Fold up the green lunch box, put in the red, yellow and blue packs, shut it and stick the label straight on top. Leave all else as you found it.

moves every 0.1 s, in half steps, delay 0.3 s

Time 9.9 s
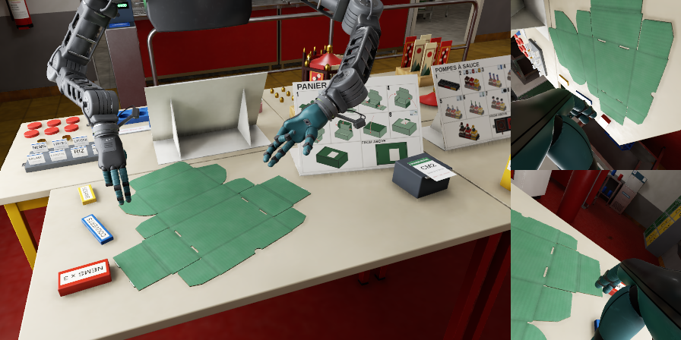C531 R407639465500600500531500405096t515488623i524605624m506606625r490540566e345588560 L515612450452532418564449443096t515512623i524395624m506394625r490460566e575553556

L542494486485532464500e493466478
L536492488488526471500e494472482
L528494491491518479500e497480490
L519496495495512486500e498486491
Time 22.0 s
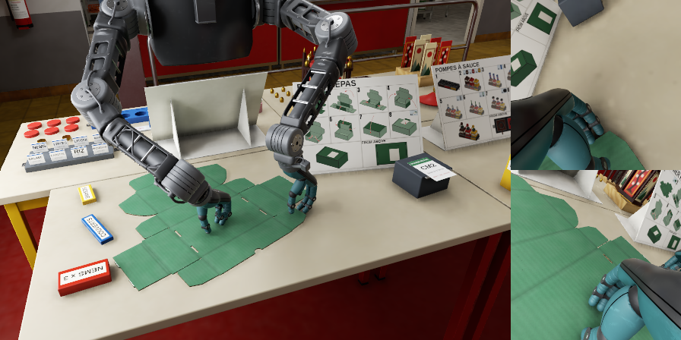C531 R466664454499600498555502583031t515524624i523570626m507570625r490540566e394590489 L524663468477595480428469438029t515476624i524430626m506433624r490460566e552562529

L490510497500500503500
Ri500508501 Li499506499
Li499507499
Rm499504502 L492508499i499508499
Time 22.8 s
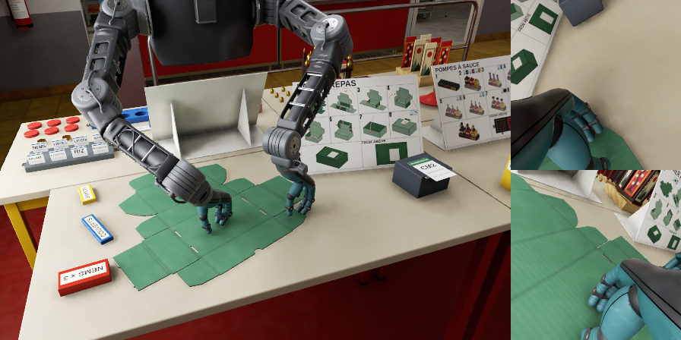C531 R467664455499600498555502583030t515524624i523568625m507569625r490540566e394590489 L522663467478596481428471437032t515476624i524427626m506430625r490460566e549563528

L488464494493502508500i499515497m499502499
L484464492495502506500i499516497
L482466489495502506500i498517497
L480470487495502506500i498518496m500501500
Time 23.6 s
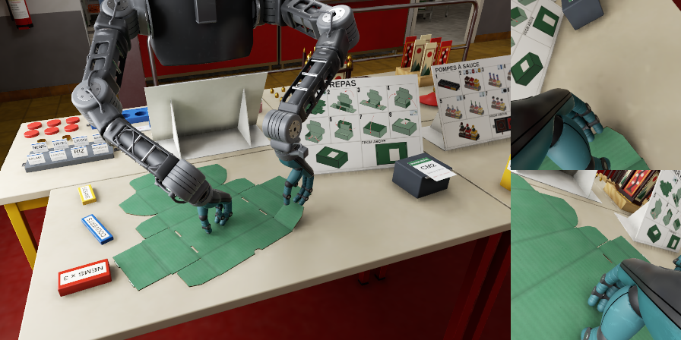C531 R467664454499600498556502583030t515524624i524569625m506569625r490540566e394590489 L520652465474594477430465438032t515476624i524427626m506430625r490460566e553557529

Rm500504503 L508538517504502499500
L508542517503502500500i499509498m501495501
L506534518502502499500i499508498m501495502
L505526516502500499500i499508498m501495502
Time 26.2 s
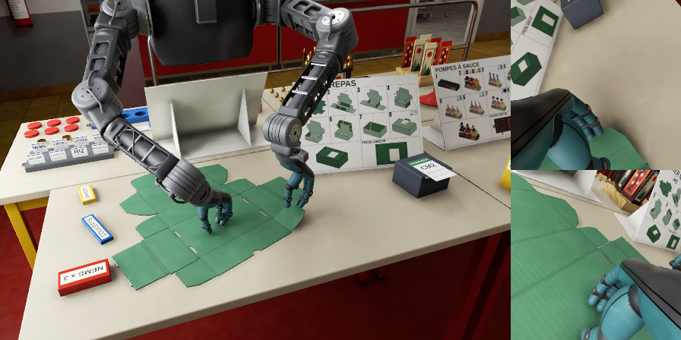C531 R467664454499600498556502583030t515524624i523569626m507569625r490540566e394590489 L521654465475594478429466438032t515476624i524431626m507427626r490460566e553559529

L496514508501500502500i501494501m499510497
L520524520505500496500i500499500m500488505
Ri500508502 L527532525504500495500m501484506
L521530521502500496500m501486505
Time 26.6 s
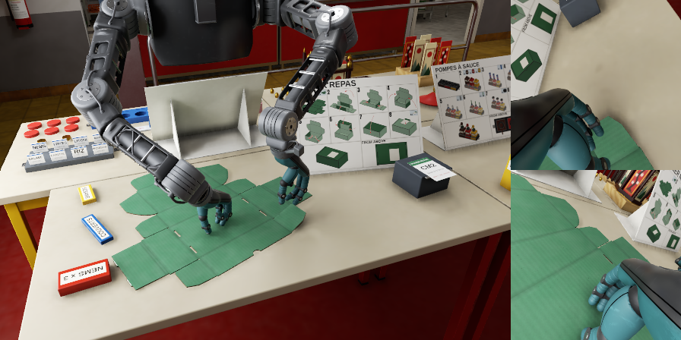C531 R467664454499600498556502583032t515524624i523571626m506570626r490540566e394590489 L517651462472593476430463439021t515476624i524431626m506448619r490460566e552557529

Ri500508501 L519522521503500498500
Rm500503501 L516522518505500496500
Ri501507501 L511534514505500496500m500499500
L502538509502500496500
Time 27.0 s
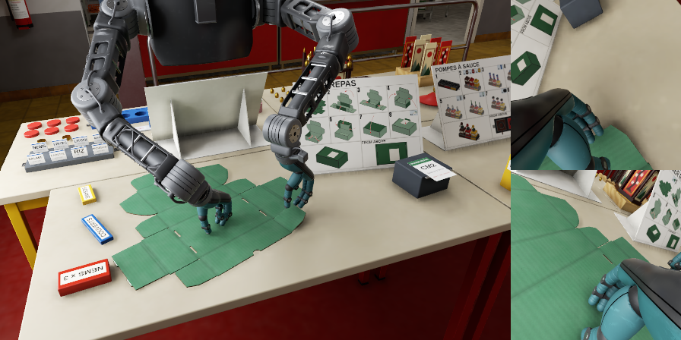C531 R467664454499600498556502583032t515524624i523571626m506570626r490540566e394590489 L521656466474594478429466438029t515476624i523431626m506432625r490460566e553559530

L496530501
Ri501507502 L489518496
L484508489
L484504492
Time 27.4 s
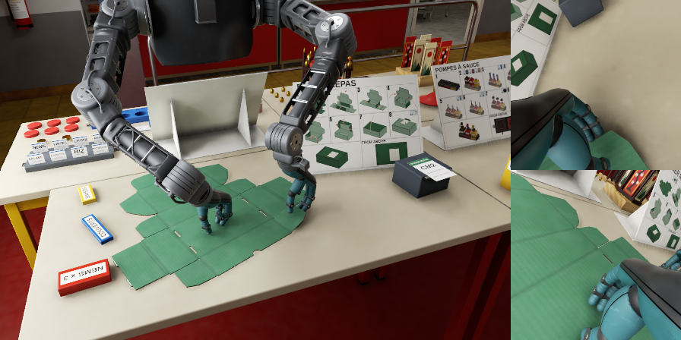C531 R467664454499600498556502583031t515524624i523570625m506569625r490540566e394590489 L523662468477595480428469438030t515476624i523431626m506431625r490460566e552562530

hold
Rm500503501
Ri501506501
hold
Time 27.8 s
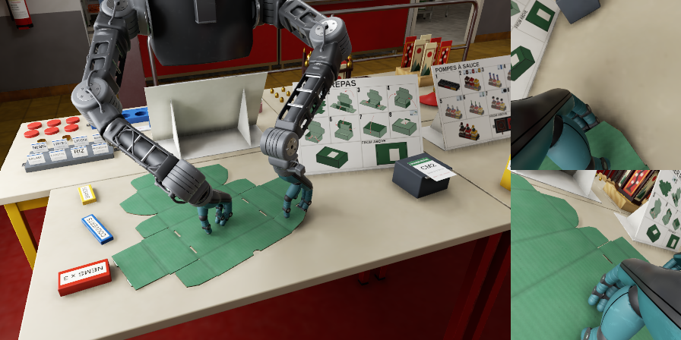C531 R467664454499600498556502583031t515524624i524570626m506570625r490540566e394590489 L520663465477595480428469438030t515476624i523431625m506431625r490460566e549564528

L499500506
L498486504500500503500i501499500
Ri500506502 L497468502495500506500
L492450496487500515500
Rm500503502 L484442489481500522500i500501500
L472444476484500522500i499501500
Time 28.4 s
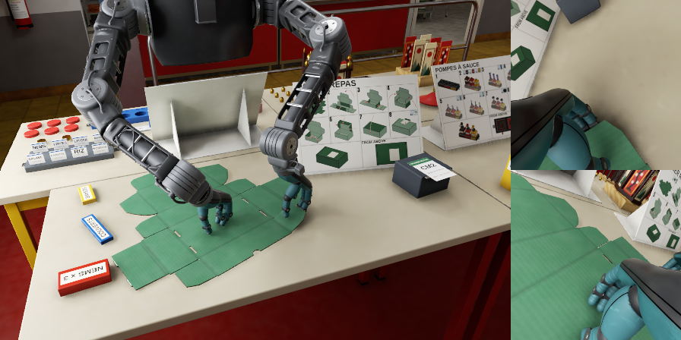C531 R467664454499600498556502583031t515524624i524570625m506569625r490540566e394590489 L520662465476595479428469438030t515476624i524431626m506431625r490460566e549563528

L460456468486500518500
L447474460491500512500
Rm500504502 L444490457495500506500
Rm500505502 L443510455m500502499
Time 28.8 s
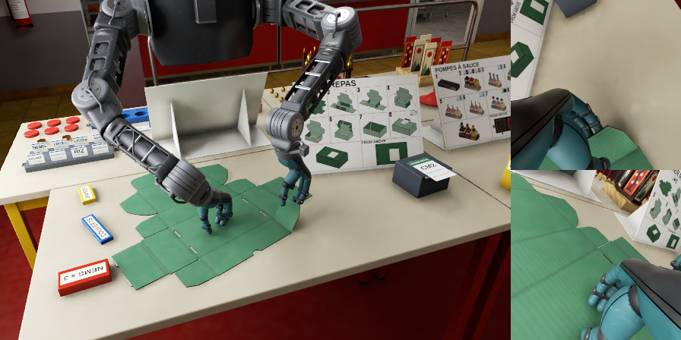C531 R467664454499600498556502583030t515524624i524569625m506568625r490540566e394590489 L517651462465589470433454442031t515476624i524430626m506430626r490460566e556558531

L446526458502500499500
L452542464505500494500
Ri501507502 L460552470507500490500
L473554481507500490500
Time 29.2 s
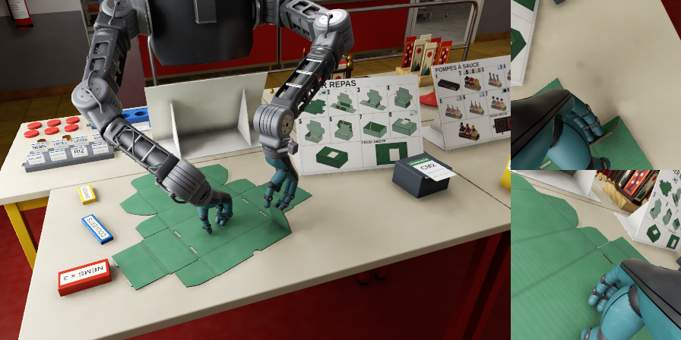C531 R467664454499600498556502583030t515524624i524569625m506569625r490540566e394590489 L506648452460585466436448444030t515476624i523431626m506430625r490460566e548559527

L482548489506500491500m500499501e421550495
L492536496e450540500
Ri500506502 L498520504e482524503
L504488509498500501500e531500504
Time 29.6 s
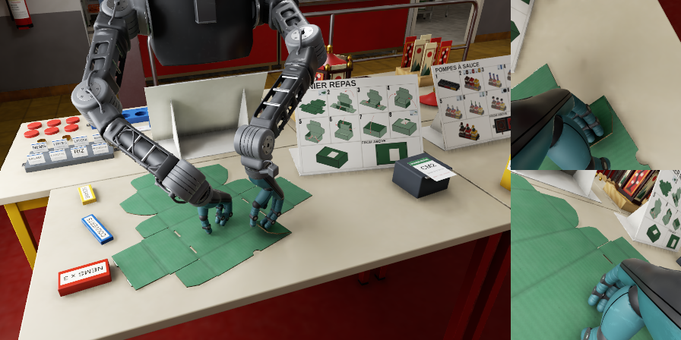C531 R467664454499600498556502583031t515524624i524570625m506569625r490540566e394590489 L497657445465589470433454442029t515476624i523431626m506432625r490460566e529568522

Rm500505502 L513458517498500504500i502496501
L534436532498500501500i501496501
L551436547503500498500i501498500
L562456558507500492500i499500500
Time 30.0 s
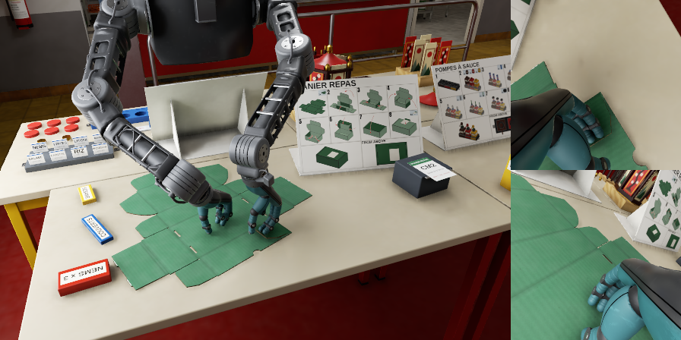C531 R467664454499600498556502583031t515524624i524570626m506570626r490540566e394590489 L497660445467590472432456441028t515476624i523433625m506431625r490460566e525573523

L570472565512500489500
L576476573510500490500
Rm500504501 L574472577508500494500
Ri500505501 L559482588506500495500
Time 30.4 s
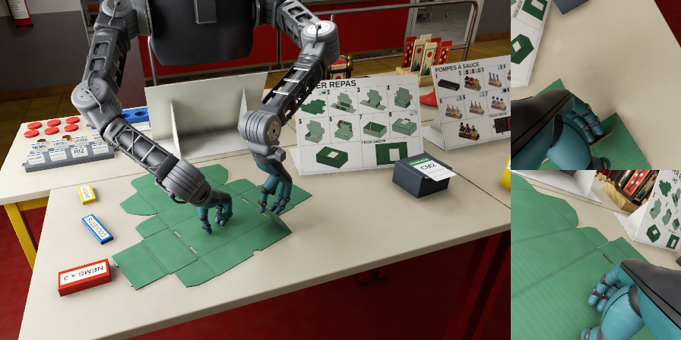C531 R467664454499600498556502583031t515524624i524570626m506570626r490540566e394590489 L506648452469591472431458441030t515476624i524430625m506431626r490460566e543564525

L538496597506500495500
L516512606
L502520612503500498500
L497526615503500498500
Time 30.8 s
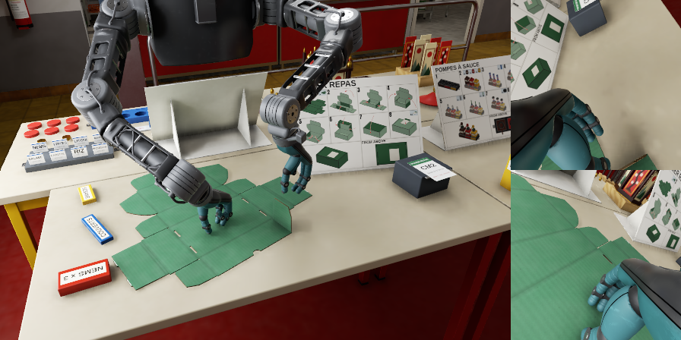C531 R467664454499600498556502583031t515524624i524570626m506570626r490540566e394590489 L520643467474594477429465439030t515476624i523430625m506431626r490460566e560558534

Rm501504501 L497528615
L504538605504500499500
L509548591
L512554559e511518517
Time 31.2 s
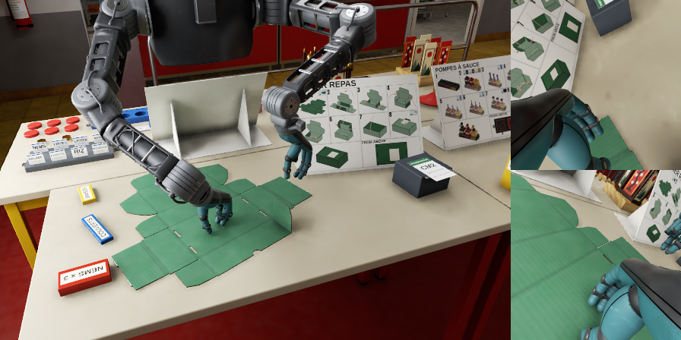C531 R467664454499600498556502583031t515524624i524569625m506570625r490540566e394590489 L522646489476595478428468438030t515476624i523430625m506431626r490460566e571557543

Rm500503502 L510554530
L507552510
L501544504
L493528498
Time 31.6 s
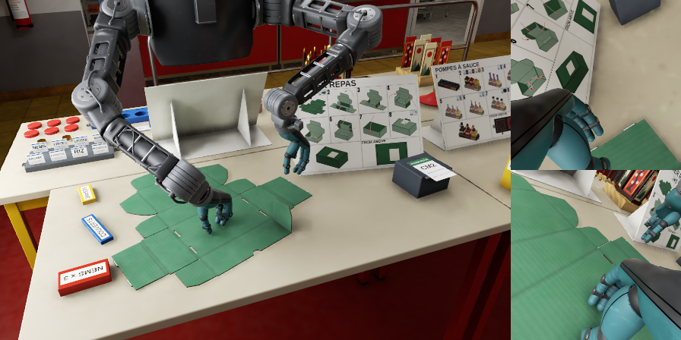C531 R467664454499600498556502583031t515524624i524569625m507570625r490540566e394590489 L523655506476595480428469438030t515476624i523430625m506431626r490460566e577560550

Rm500503502 L486512491
L480502487
L480502487i501500500
Ri501506502 L480502487
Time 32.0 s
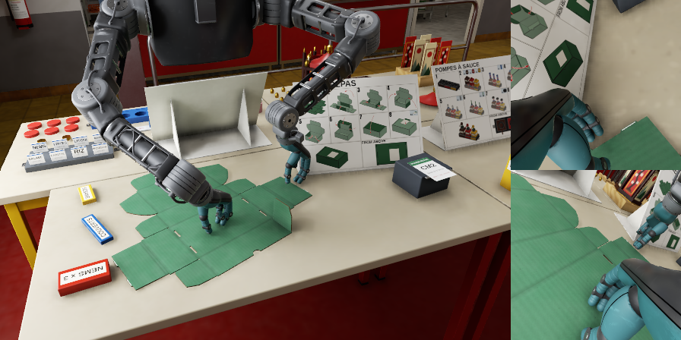C531 R467664454499600498556502583030t515524624i524569625m506570625r490540566e394590489 L523663507476595480428469438030t515476624i523430625m506431626r490460566e575564549

Rm500503502 L479504486
Ri501508502 L480506487498500501500m500505499
Li500504500m500508499
Ri500510502m500505502 Lm500510498
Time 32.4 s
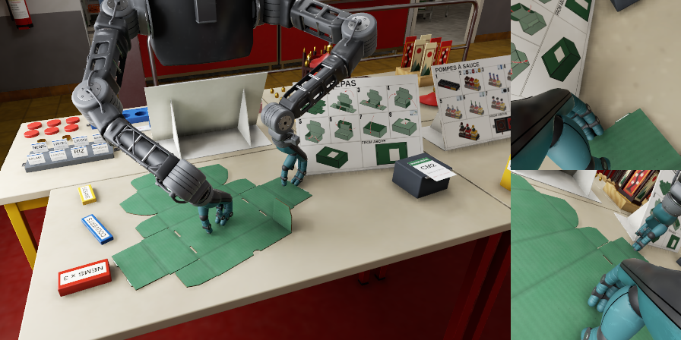C531 R467664455499600498556502583029t515524624i524568625m506568625r490540566e394590489 L521663504477595481428470437033t515476624i524429626m506426626r490460566e572565546

Li499507499m499512498
Rm500506502 Lm499513498
Ri500511502 L490504490i499508499m499515498
Rm500506502 L496496485496504505500i500509498m500516497
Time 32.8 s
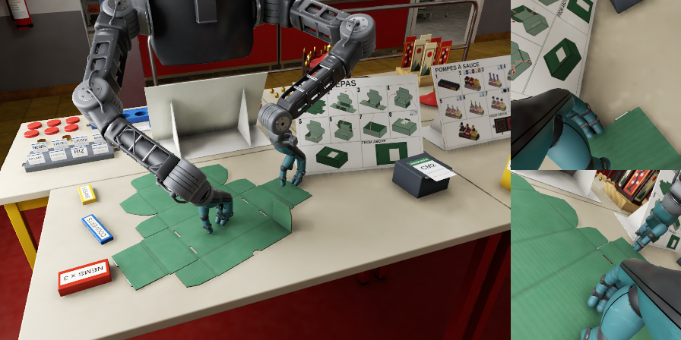C531 R467664455499600498556502583029t515524624i524567625m506568625r490540566e394590489 L520663504479596482428472437035t515476624i524427626m506424626r490460566e571565544

L498486481495506506500m500516497
Ri500511502m500506502 L497474482492504509500i500509498m500517496
Ri501511503 L492466489492502509500i500499500m500518495
Ri501511503 L487464490492500509500i500496501m500520494
Ri501512503 L482466486492500506500i500495501m500520493
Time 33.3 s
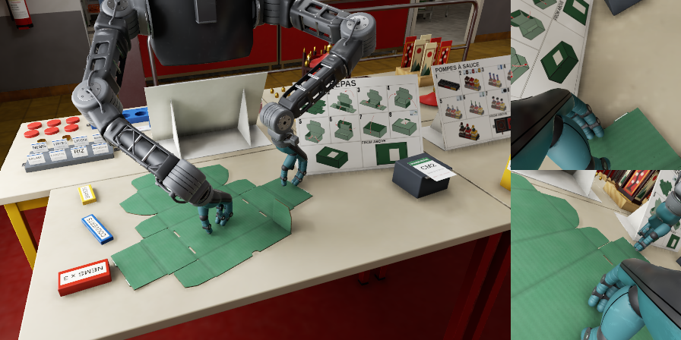C531 R467664454499600498556503583030t515524624i523568625m506569625r490540566e394590489 L521661502477596482427471439031t515476624i524435624m506424627r490460566e571565545

Rm500506502 L479468483492500506500m499521493
Ri501514502 L477470480493502508500m499522492
L476474478493500508500m499522492
Ri502515502 L474480479493500508500
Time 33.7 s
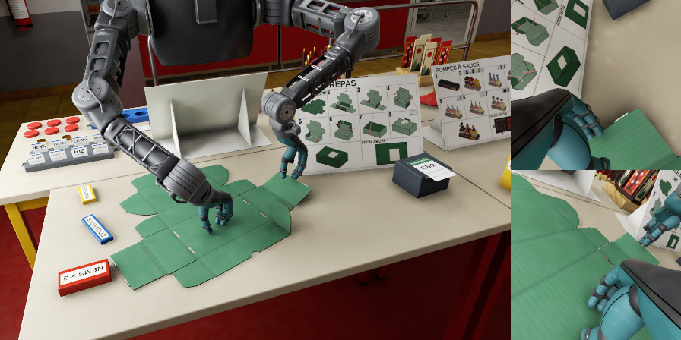C531 R467664454499600498556503583029t515524624i523567625m506570625r490540566e394590489 L520654501474594479428466440032t515476624i524432625m507425627r490460566e574561547

L473486481492500506500
Ri502514502m501503502 L484492492m501494503
L496502501498500501500i500505500m501486506
Rm500502502 L508516511502500499500i500506500m501485506
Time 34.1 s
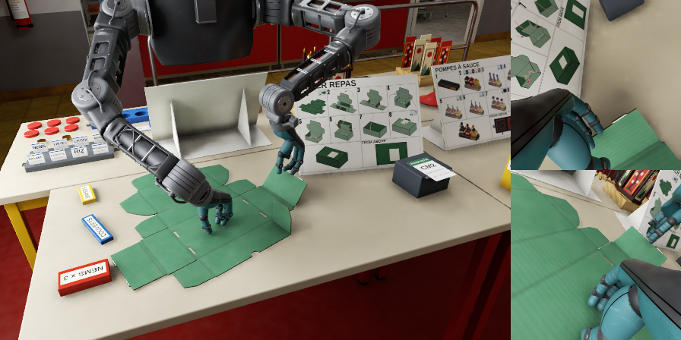C531 R467664454499600498556503583032t515524624i523569625m506572625r490540566e394590489 L516648497471593476429462441024t515476624i524427625m505446619r490460566e574559547

Rm500501502 L519530521505500496500
L521538524505502496500i500505500m500496501
Ri501514502m500501502 L520542523505502496500i499506499m500497500e502506503
Rm500501502 L517534519502500496500i499507499m500498500e502504503
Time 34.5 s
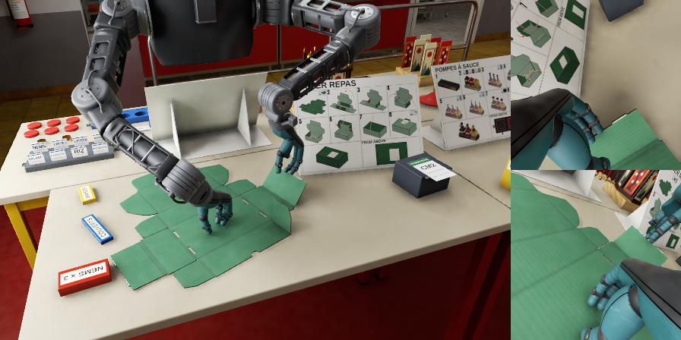C531 R467664454499600497556503583031t515524624i524569625m507572625r490540566e394590489 L517649498471593476429463441029t515476624i524428626m507434625r490460566e574559546

Rm500500502 L516524518502500496500
L515524516503500498500m500498501
L513536513503500498500i500501499m500500501
Ri501515501m500499501 L504538509503500498500i500497500
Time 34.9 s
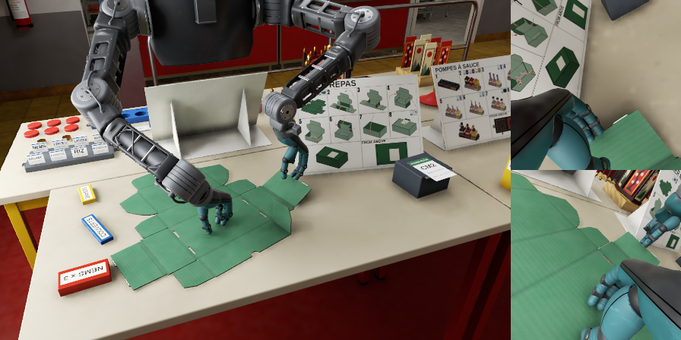C531 R467664454499600497556503583031t515524624i524569626m507572626r490540566e394590489 L521656501474594479427467440029t515476624i524431626m507431625r490460566e574560547

L495530504m500501500
Rm500498501 L489518496i500496501
L484510492
L481504492i501499500
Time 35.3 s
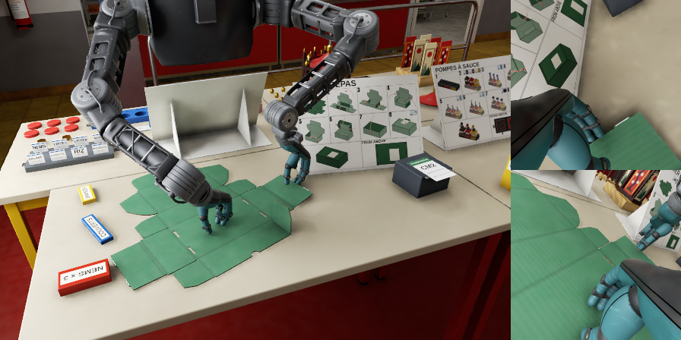C531 R467664454499600497556503583031t515524624i524569625m506571626r490540566e394590489 L523662503476595481427469439029t515476624i523433625m507430626r490460566e574563547

Rm500498502 L485504494
Ri501517502 Li500502500m499506499
Li500503500m499508498
Li500504500m499509498
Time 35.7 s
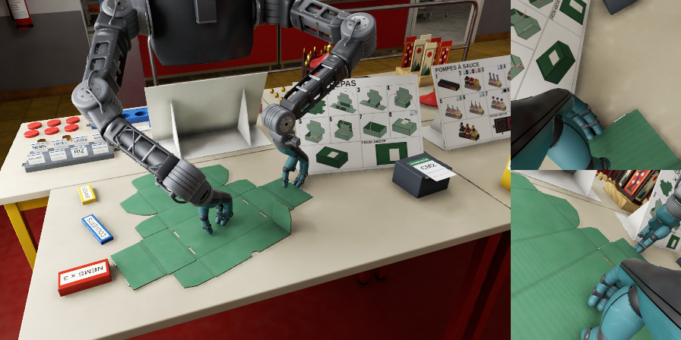C531 R467664454499600497556503583030t515524624i524568625m506570625r490540566e394590489 L521663502477596482427470439034t515476624i524428626m507425626r490460566e571565545

Ri502518502 Lm500510498
L488500497i500505499m500511497
L485492494m500512497
Ri501519502 L485480494495500506500i500506499m499513497
Rm499500502 L484470492492500509500m499514496
L483466491492500509500i499508499m499516496
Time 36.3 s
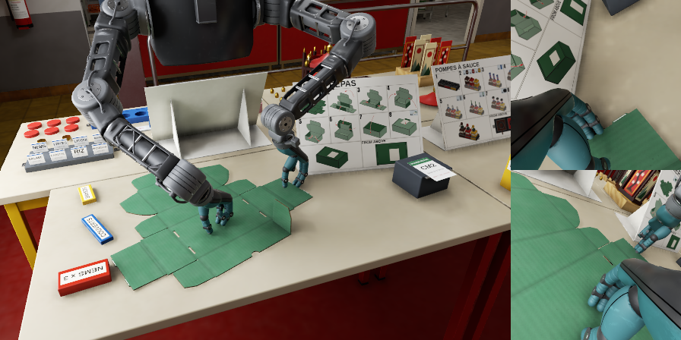C531 R467664454499600497555503583030t515524624i524568625m507569625r490540566e394590489 L521663501477596482426471439034t515476624i524428626m507425626r490460566e571565544

Ri502520503 L479466489493502508500m499517495
L473468485493502508500i499509499m499518495
L472472483493500508500m499519494
L471476482494500509500i499508498
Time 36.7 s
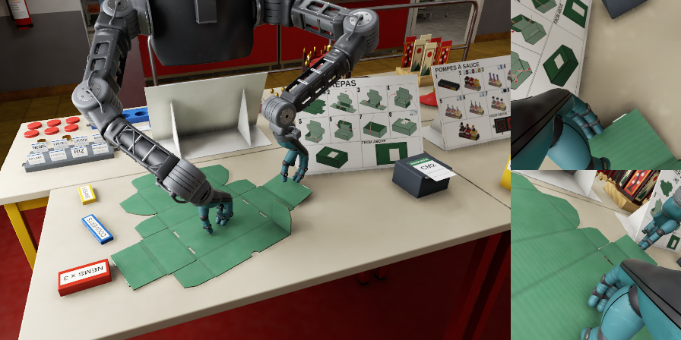C531 R467664454499600497555503583030t515524624i523568625m506569625r490540566e394590489 L521657501475595479427467439034t515476624i524428626m506425626r490460566e573562546

L468482481494500509500i500508498m500519494
Ri502520501 L468486481493500510500m500517495
Ri502521501 L471492485i500504499m500507498
L484500492496502505500i499508499m500491504
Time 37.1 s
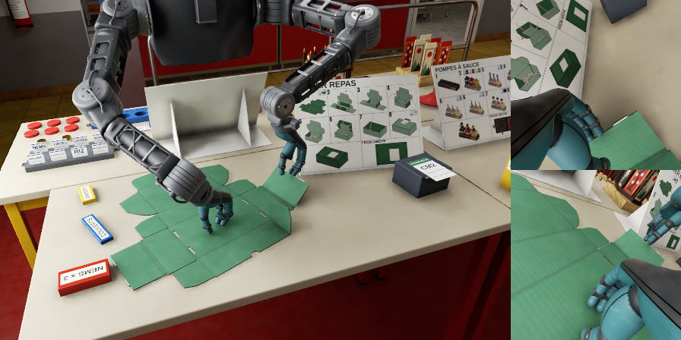C531 R467664454499600498556503583030t515524624i524568626m506569626r490540566e394590489 L519650499473594478428465440028t515476624i523433625m506431625r490460566e574559546

L497512502498502501500m501487504
L509526516502502499500m501489503
L517540522503502498500i501500501m500494501
L517546522503502498500i501500501m500495502
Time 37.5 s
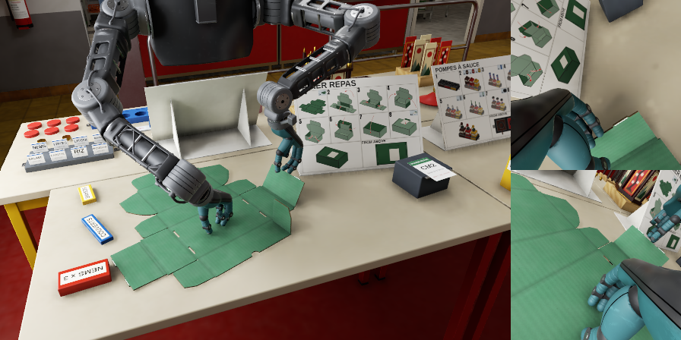C531 R467664454499600497556503583031t515524624i524570626m506570626r490540566e394590489 L516647496471593476429462441023t515476624i523435624m506439623r490460566e573558546

Rm500498501 L515544519503500498500i501502500
L513532517m500499500
Ri502519501 L514522515503500498500
Rm500497500 L511528514i499504499
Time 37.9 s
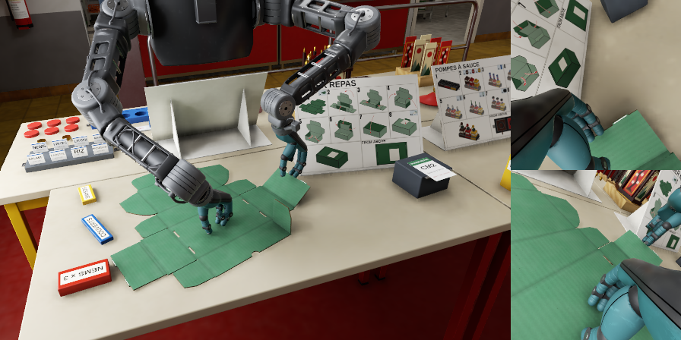C531 R467664454499600497556503583031t515524624i524570626m506571626r490540566e394590489 L520653500474594478427466440030t515476624i524430626m506430625r490460566e574560547

L507540512503502498500i499500500
Rm500496500 L500538507i499497500m500501500
Ri501518501 L493526500502500499500e486506485
Rm500496500 L485512494i500497500
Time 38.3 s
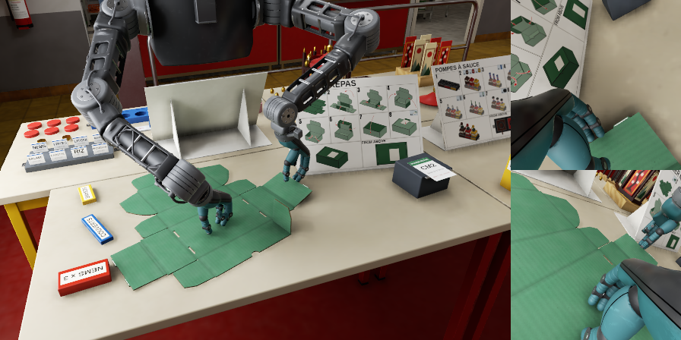C531 R467664454499600497556503583032t515524624i524570626m506571626r490540566e394590489 L523659502476595480427468439028t515476624i524434625m506430625r490460566e574563548

Rm500496500 L480506490m500501500
Ri502518501 L481504492m500503500
Lm500506500
Li500504500m500508499
